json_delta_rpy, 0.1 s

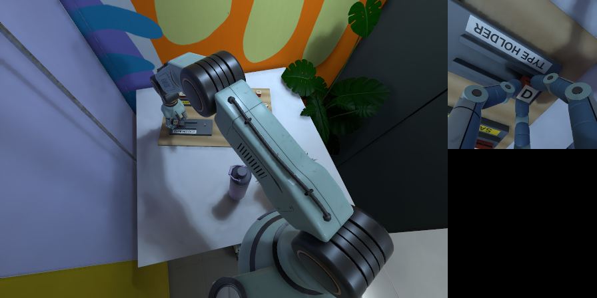R 579 299 803, 5 4 -100, 21 98 5, 17, tips 0 -9 145, 17 10 146, -17 10 146. Base. Head -12 63. Camera 31 197 1545, 44 -9 -89, -21 -98 0

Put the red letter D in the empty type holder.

{"arm": {"position": {"x": 0.6, "y": 2.0, "z": -0.7}, "rotation": {"roll": 0.1, "pitch": 0.5, "yaw": 0.0}, "grip": 0.01}}
